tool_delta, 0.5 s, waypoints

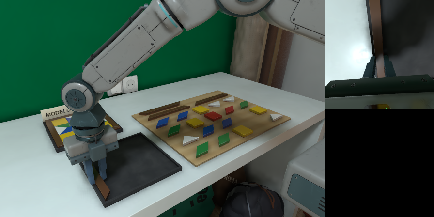R -164 392 447, 0 100 1, 81 -1 58, 19. Base. Camera 418, 0 42 91, 100 0 0

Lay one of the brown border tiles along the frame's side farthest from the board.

R500500501500500500515 B500500500
